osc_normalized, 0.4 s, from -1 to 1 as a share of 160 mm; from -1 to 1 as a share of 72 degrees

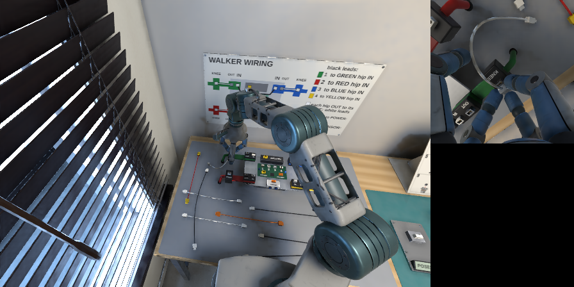R 609 212 107, 0 1 -100, 100 4 0, 70, tips 0 -70 158, 17 0 159, 0 18 158, -12 0 157. Base. Camera 17 178 805, 65 13 -75, 19 -98 0

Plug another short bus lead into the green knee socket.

[-0.053, 0.000, 0.113, 0.000, 0.000, 0.000, 0.15, 0.000, 0.000, 0.000, 0.000, 0.000, 0.000, 0.000, 0.000, 0.000, 0.021, 0.000, -0.001, 0.000, 0.000, 0.000]
